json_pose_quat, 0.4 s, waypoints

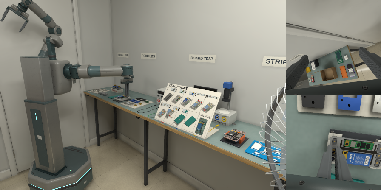R 505 -499 879, 0 0 -100, -89 46 0, 8. L -22 335 1539, -19 64 -75, 64 -49 -59, 128. Base. Camera -1104 -1292 1345, 90 34 -26, 36 -93 0
{"right": {"position": [0.505, -0.499, 0.879], "rotation": [0.002, -0.520, 0.854, 0.000], "gripper": 0.008}, "left": {"position": [-0.022, 0.335, 1.539], "rotation": [0.355, -0.864, -0.356, -0.036], "gripper": 0.128}, "base": [0.000, 0.000, 0.000]}

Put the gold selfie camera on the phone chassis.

{"right": {"position": [0.506, -0.499, 0.872], "rotation": [0.002, -0.520, 0.854, 0.001], "gripper": 0.007}}
